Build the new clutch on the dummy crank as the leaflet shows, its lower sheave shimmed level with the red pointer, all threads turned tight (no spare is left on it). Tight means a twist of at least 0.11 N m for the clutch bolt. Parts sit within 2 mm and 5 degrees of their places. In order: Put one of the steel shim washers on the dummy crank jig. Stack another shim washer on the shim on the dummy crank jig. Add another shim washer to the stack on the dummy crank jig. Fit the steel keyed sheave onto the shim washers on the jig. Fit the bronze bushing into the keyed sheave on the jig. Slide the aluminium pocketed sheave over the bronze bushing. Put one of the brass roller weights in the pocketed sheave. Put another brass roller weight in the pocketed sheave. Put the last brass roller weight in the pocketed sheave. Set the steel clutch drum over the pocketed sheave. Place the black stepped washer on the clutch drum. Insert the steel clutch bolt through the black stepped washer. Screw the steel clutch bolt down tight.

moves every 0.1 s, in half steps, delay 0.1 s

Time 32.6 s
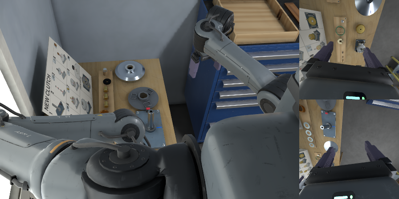C548 R555682448496600502590503544094e586632373 L497706341502600502600498499094e426615331

hold
B501499502
B502495507
B504489513
B507483519
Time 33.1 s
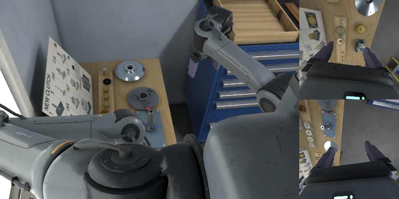C548 R553682449496600501589503546094e586632374 L499706341502600502600498502094e427615329

B509478526
B511473533
B513468539
B516463544
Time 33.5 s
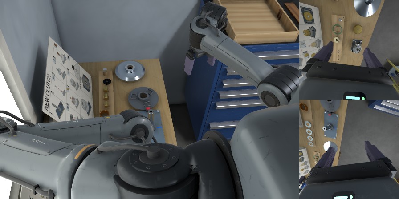C548 R548682455496600501583503556094e588632383 L505706342502600503599498513094e435615323

B518459550
B520455555
B521452559
B523448564
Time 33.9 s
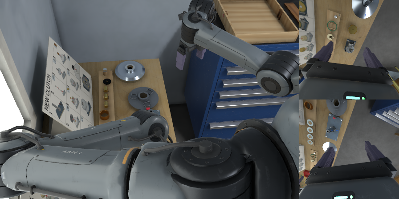C548 R540682462496600500574503567094e590632398 L514706344502600503596498527094e449615313

B525445568
B527442571
B528440574
B529438577
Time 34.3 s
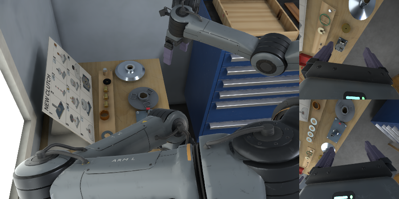C548 R526682470496600499558503582094e589632419 L527706349501600503588498548094e469615305

B530437579
B531435580
B531434581
B531434581
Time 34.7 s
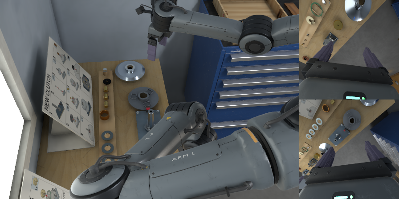C548 R506682475497600498533503594094e582632441 L540706359500600503572498570094e493615301

B531435581
B530436581
B530436580
B529437578
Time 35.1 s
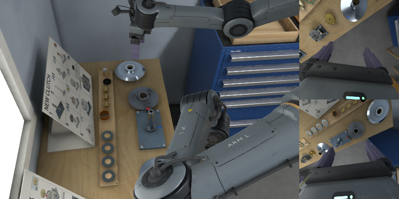C548 R490682475497600498512503599094e570632460 L548706369499600503555498584094e518615303

B528439575
B527441572
B526444569
B524447565
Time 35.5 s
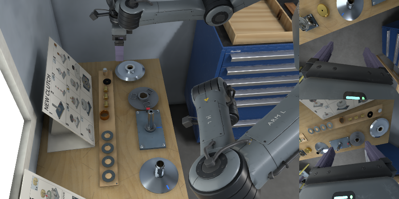C548 R474682472498600497489503599094e555632475 L554706381498600503535498594094e540615310

B522450561
B520454557
B519458552
B517462546
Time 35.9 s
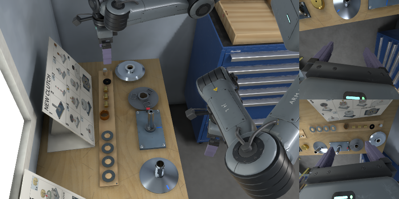C548 R462682466498600497472503596094e541632484 L557706391498600503518498598094e555615319

B514467540
B512472535
B510477529
B507482522
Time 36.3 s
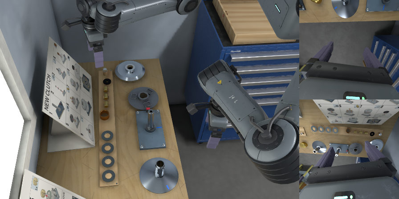C548 R455682462498600496462503592094e532632488 L558706398498600502507498600094e564615326

B505487516
B503492509
hold
hold
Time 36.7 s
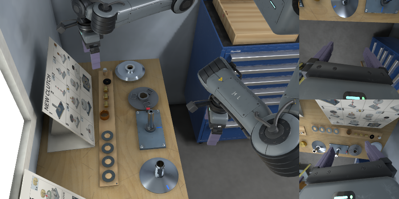C548 R453682461498600496459503591094e529632489 L558706400498600502504498600094e566615328

hold
hold
hold
R499500502
R495498506502496501500
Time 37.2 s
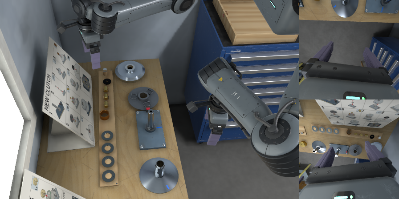C548 R453682461498600496459503591094e529632489 L558706400498600502504498600094e566615328

R491496516505490504500
R485494526507484508500
R480492535510480510500
R477490540514474511500
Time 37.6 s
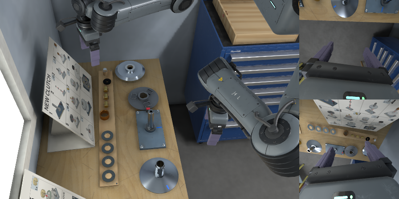C548 R449680467492600502447494584094e529634493 L558706400498600502504498600094e566615328

R474488548519466512500
R473486555523460513500
R472486559527454513500
R475486562532448511500
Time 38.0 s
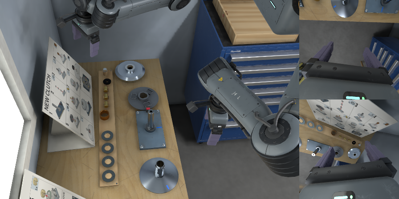C548 R444678478482597515427477565094e528637502 L558706400498600502504498600094e566615328

R481486561537442508500
R485488562542436504500
R492494560547432501500e507516570
R502502557552426494500e509514574
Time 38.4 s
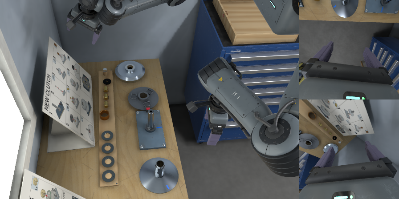C548 R441675491467589532409461513094e529641517 L558706400498600502504498600094e566615328

R512506554557422488500e513514583
R520514553563418483500e518510589
R524518548567414478500e520504589
R524518544569414475500e520498586
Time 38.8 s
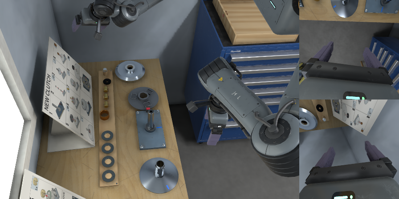C548 R445678503451575545420484442094e532643536 L558706400498600502504498600094e566615328

R521514541571416473500e520490583
R516510535572418475500e519484577
R510504530571420476500e518480572
R506500525571420476500e519476567
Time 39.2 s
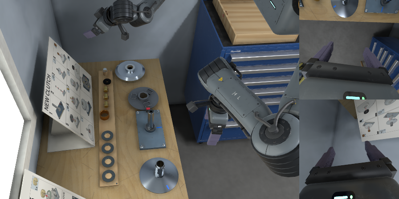C548 R449680511432558545480544413094e536640554 L558706400498600502504498600094e566615328

R504496521573422477500e518472562
R503494515573426480500e516470558
R503492510575428481500e518468556
R506494505573430483500e520468553
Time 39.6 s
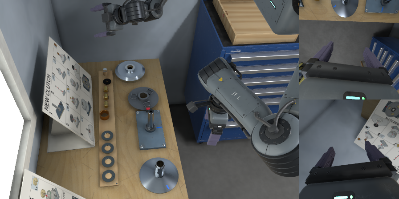C548 R449679514419548534526581447094e540633567 L558706400498600502504498600094e566615328

R513496503572432485500e523466553
R519500502571432486500e524466551
R524504501570434488500e526466548
R530508500567438491500e526468542
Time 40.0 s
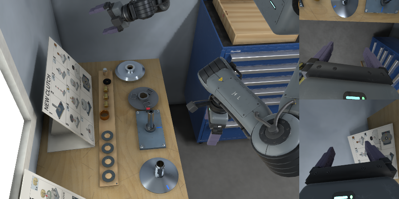C548 R453679514411544515546588515094e545625578 L558706400498600502504498600094e566615328

R536510500566440493500e527466541
R541512499563440493500e528466539
R544514498558444494500e529466537
R547516498552446497500
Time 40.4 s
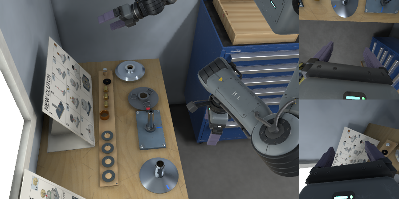C548 R462681514411546496530564570094e551618586 L558706400498600502504498600094e566615328

R551516499550448498500
R551514499546452500500
R548512499542456502500
R550512498537458501500
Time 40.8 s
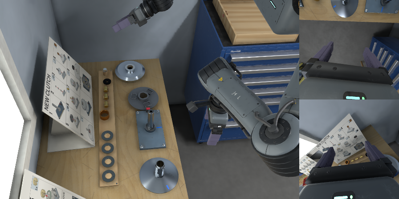C548 R473685514416550481499534594094e557612592 L558706400498600502504498600094e566615328

R548510499532460501500
R544508498526464502500
R541508499524470501500
R537506498520474503500
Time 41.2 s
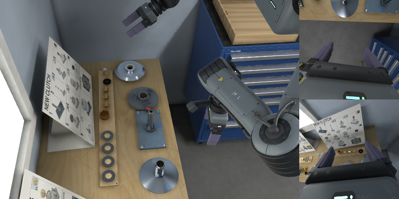C548 R484687513422555470470511595094e563608596 L558706400498600502504498600094e566615328

R531506499516476502500
R527504498513480503500
R521502499510484503500
R517502498507490500500
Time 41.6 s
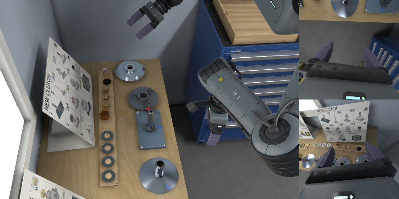C548 R490688513426557465458502591094e566606598 L558706400498600502504498600094e566615328

R508500499504494501500
R503500500
hold
hold
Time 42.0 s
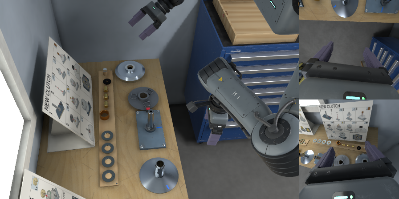C548 R491688513426557464455500590094e567605598 L558706400498600502504498600094e566615328

R499500502500500500464 L470506500504506508468
L440512499507510518500
L417514500507514523500
L402516503509518527500
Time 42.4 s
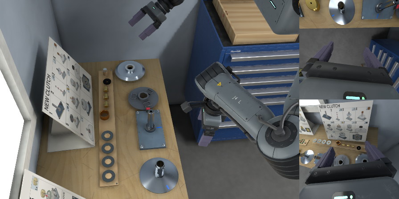C548 R491688513426557464455500590081e567605598 L544708400485599508513494599088e570615326

L396516501511518531500
L394516500512518534500
L394516500510518533500e517500491
R500500500 L393516501511520531500e507504498
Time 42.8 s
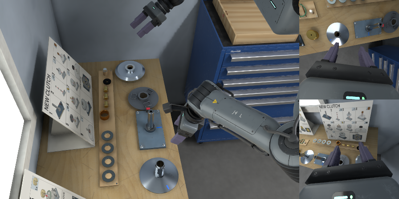C548 R491688513426557464455500590058e567605598 L524712400467593517526492596062e574615324

L393514501513520533500e503510502
L396514501512518534500e497516508
L398514502510518533500
L396514504511520531500
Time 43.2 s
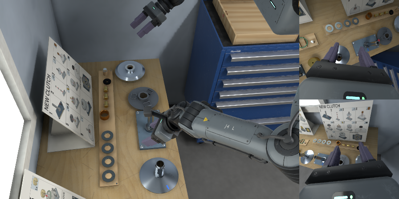C548 R491688513426557464455500590058e567605598 L501715401450581530542492591062e573618326

L396512504513520533500
L399512504513518533500
L400514502511518531500
L406512501510518530500
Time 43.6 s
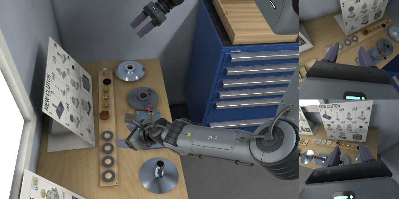C548 R491688513426557464456500590058e567605598 L476719401438563546557497582062e567625333

L428508503507514523500
L450506502505510516500
L473504502504504508500
hold
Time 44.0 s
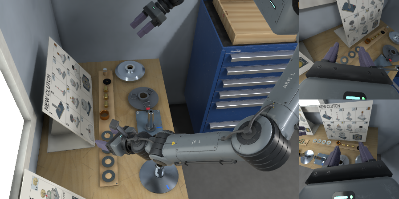C548 R491688513426557464455500590058e567605598 L467720402435555552562500578062e562630339

hold
hold
hold
R500508500e496504499 L500508500e497504500
R500520500e496516499 L500522500e497518500
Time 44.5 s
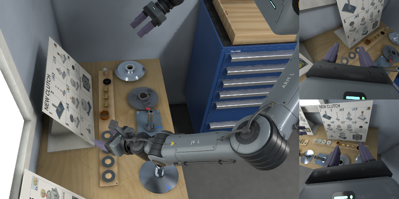C548 R491689513426557464455500589058e566606598 L467721402434555552562500578062e562631339

R500534500e500532500 L500534500e497534500
R502546501e498542499 L502546501e499544502
R501556498e497550498 L502554501e498550506
R498548499e498546499 L502550501e499546504
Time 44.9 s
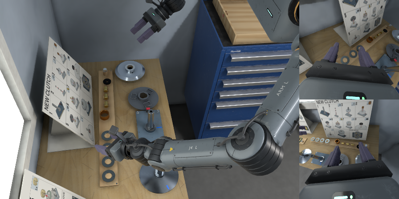C548 R491698513427557464455500590058e566615598 L467730402435555552562500578062e562640340

R500542500e500540500 L500540500e500542500
R500538500e502538501 L498538499e501540498
R500540500e502540501 L500540500e500540500
R500540500e502538501 L500540500e500540500
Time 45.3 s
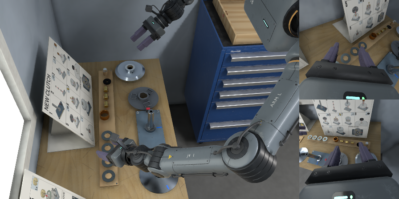C548 R491707513426557464455500590058e566624598 L467740402435555552562500578062e562649340

R500538500e500538500 L500538500e500538500
R501538498e500536500 L500538500e500538500
R500536500e502536501 L500536500e500538500
R500530500e503534502 L500530500e501534496
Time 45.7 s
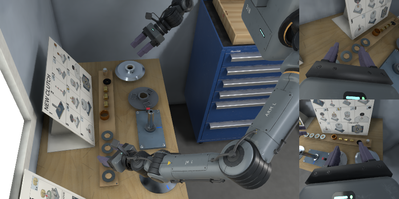C548 R491716513426557464455500590058e566632598 L467748402435555552562500578062e562657340

R500520500e505526504 L500520500e500524493
R500508500
hold
L498500499
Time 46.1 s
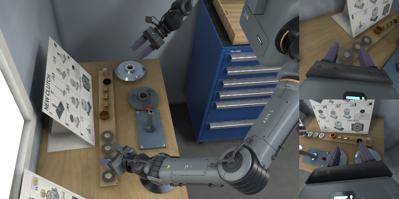C548 R491718513426557464455500590058e566636598 L467750402434555552562500578062e562660339

hold
hold
L499526502500500503500
L496548502
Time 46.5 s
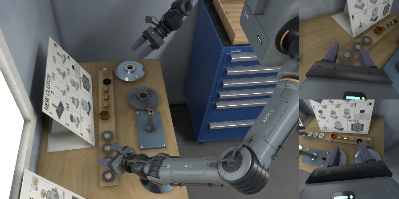C548 R491718513426557464455500590058e566636598 L466752401434554552562500578062e561662341

L498548506
L499534502
L500518497
hold
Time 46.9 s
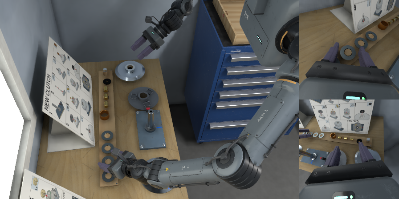C548 R491718513426557464455500590058e566636598 L466760402434554552562500578062e561667346

hold
L499500502
L499500502500500500493
hold
L500500500
